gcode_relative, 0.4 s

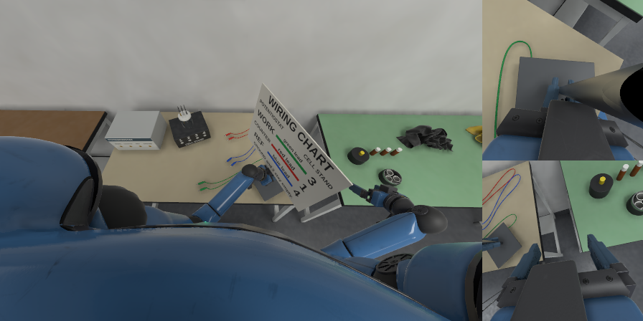R 422 -433 250, 65 14 -75, 15 -99 -5, 94. L 471 -78 74, 36 -53 -77, -83 -56 0, 18. Base. Camera 97 14 882, 47 11 -88, 22 -98 0

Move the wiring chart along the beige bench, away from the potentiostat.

T1 G91 G1 X-4.6 Y-5.1 Z1.6 A1.0 B-0.2 C0.8 S94.0
T2 G91 G1 X1.6 Y-84.5 Z-10.5 A0.3 B0.2 C-7.2 S0.0
